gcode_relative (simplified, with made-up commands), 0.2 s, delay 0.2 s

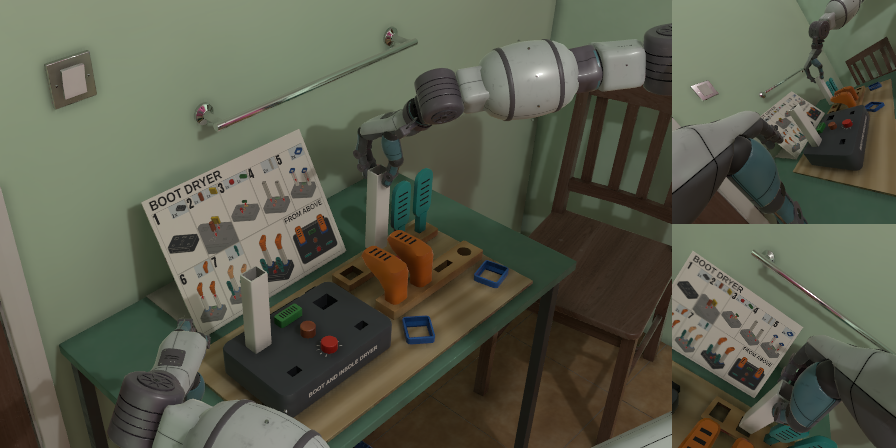R 824 -397 249, 4 -2 -100, 94 -34 5, 26, tips 22 34 153, 30 81 154, 6 80 155. L 867 247 213, 18 -38 -91, -38 82 -42, 119, tips 22 14 152, 30 -130 154, 6 -130 154. Base. Camera 271 1013 1183, 34 -74 -58, -91 -42 0

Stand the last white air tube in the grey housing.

T1 G91 G1 X1.7 Y34.5 Z29.9 A0.0 B0.0 C0.0 S10.9
